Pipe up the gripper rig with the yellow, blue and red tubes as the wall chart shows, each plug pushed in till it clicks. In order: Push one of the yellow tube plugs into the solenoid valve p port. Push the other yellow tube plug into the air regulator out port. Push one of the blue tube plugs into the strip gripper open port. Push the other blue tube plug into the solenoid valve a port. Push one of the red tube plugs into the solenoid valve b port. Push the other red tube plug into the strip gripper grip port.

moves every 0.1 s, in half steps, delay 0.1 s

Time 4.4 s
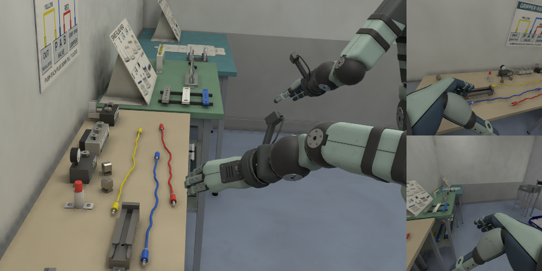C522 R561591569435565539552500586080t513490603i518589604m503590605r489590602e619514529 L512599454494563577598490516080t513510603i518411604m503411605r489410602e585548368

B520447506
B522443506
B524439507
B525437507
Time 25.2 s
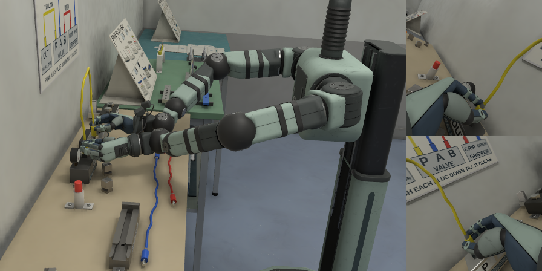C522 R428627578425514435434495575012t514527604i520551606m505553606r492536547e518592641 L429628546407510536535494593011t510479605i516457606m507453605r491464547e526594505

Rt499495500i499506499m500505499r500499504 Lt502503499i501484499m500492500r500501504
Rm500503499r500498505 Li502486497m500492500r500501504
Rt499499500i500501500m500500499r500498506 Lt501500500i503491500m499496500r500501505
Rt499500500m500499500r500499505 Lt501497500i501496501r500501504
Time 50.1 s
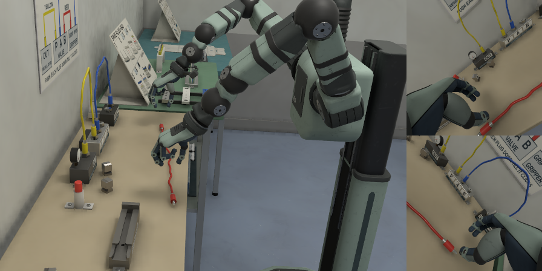C522 R473626632500600498401500486032t513517604i520562605m506562605r492534556e542545681 L488626522498599514599500516031t513483604i520439605m505438605r492466556e561527503

R507522490515498503500 L514524471471502496500
R505524494510500503500 L512530477478500496500
R504522498 L509532484487500498500
R503514500503500500500 L504522491
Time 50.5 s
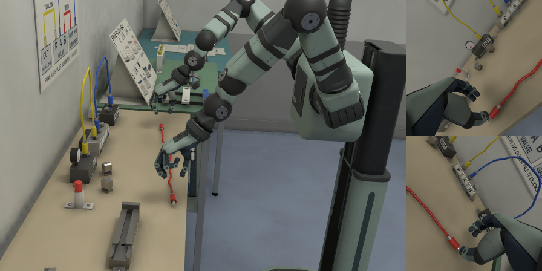C522 R474631631498600509401500485032t513517604i520562605m506562605r492534556e538544673 L490631515501600493599500514031t513483604i520439605m505438605r492466556e556526510

R503504500
L503498500
hold
hold
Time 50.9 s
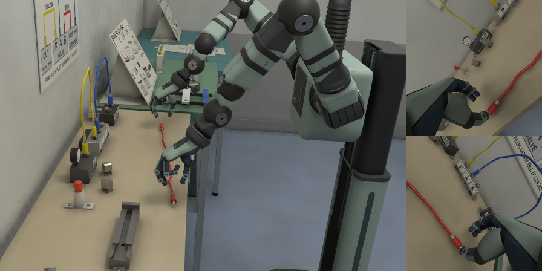C522 R474633630499599511401500485032t513517604i520562605m506562605r492534556e537545672 L491634514501600490599500514031t513483604i520439605m505438605r492466556e554527511

hold
L500500503
R500498503
hold
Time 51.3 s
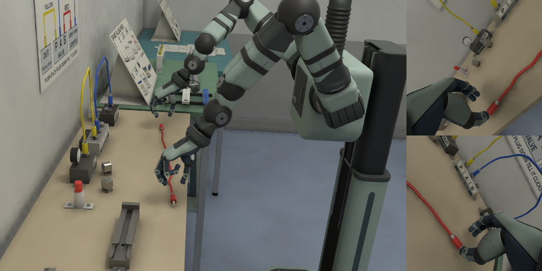C522 R474633631499599511401500485032t513517604i520562605m506562605r492534556e537545673 L491634514501600491599500514031t513483604i520439605m505438605r492466556e553527511

hold
hold
R500518493 L501520506t500497500i500502500m500503500
R499538487t500505499i500497499m500497499r500500499 L499540512497500500500t500495499m500503499r500500499
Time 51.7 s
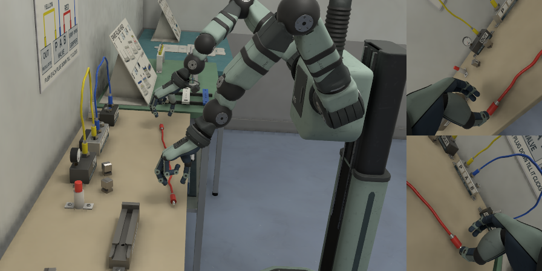C522 R474633631499599511401500485032t513517604i520562605m506562605r492534556e537545673 L491634514501600490599500514031t513483604i520439605m505438605r492466556e553527511

R498548489t500501500i500498500m500499500 L499548509t500499500i500501500m500501500r500501500
R500542497t500502500m500499500 L498542503t500498500m500501500
R503530500t501508499i499496500m500496499r500500499e484526501 L502532501t501492499i500503500m500504499r500500498
R506520499t500499500i500499500m500499500r500500501 L504522501t500499500i500500501m500501500r500499500
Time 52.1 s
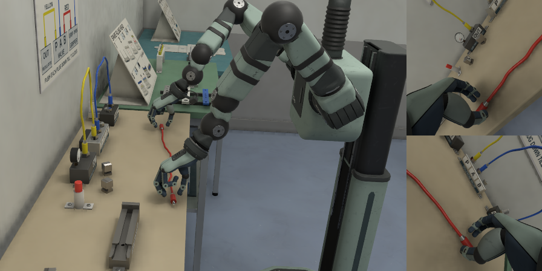C522 R474643629499599511401501485025t513521604i520559605m505559605r492534555e532551670 L490645516502599489599500514024t513478604i520441605m505442605r492467555e545534512

R504510501t500501500i500498500m500499500r500500501 Lt500502500
Rt499497501i500501500m500501501 Li500499500r500500501
Ri500501500 L503502500
Ri500499500m500499500 Lt500500501i500503499m500501500
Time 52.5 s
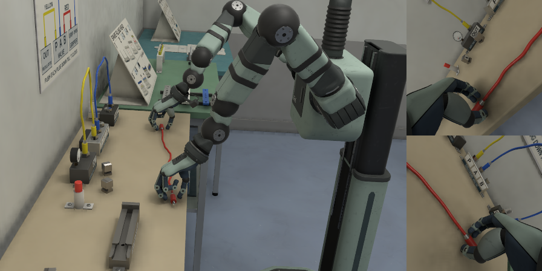C522 R474644629499599511401500485025t513520604i520558605m506559605r492534556e531552671 L490646516501599489599501514025t513479604i520442605m505442605r492466555e544535512

Rt500504500i500496500m500495500 Lt500496500i500504500m500505500
Rt500505500
Rt500505500i500495500m500495500 Lt500495500i500504500m500505500
Rt500504500i500495500m500495500 Lt500496500i500505500m500505500
Rt500504500i500495500m500495500 Lt500497500i500505500m500505500
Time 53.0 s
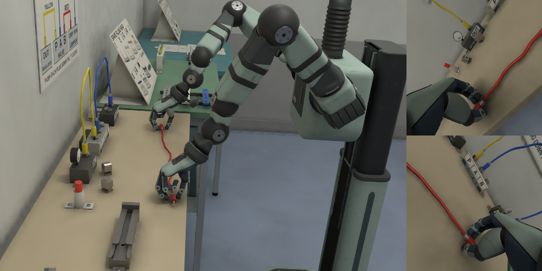C522 R474644629499599511401500485017t513525604i520554605m506554605r492534556e531552671 L490646516501599489599501514017t513476604i520445605m505447605r492466555e544535512

Rt500504500i500495500m500495500 L504502501t500496500i500505500m500505500
Rt500499500i500495500m500500499 Lt500501500i500506500m500499500
Rt500504499i500498499m500498499 Li500506500
Rt501512496i499496498m499494497r500500498 Li500506500
